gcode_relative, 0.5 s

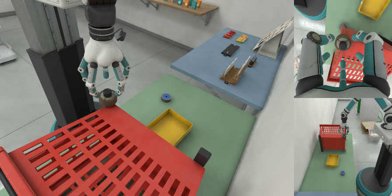R 484 -272 336, 0 0 -100, 65 -76 0, 82, tips 0 -48 147, 47 -15 147, 29 40 147, -29 40 147, -47 -15 147. Base. Camera 758 -585 658, -29 68 -67, 88 47 9

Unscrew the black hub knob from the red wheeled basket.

G91 G1 X-0.4 Y0.2 Z-25.7 A0.1 B0.1 C-0.1 S40.5
M100 (thumb) 0.0 18.0 0.1
M100 (index) -17.1 5.5 0.1
M100 (middle) -9.9 -14.2 0.1
M100 (ring) 9.9 -14.2 0.1
M100 (little) 16.2 5.5 0.1
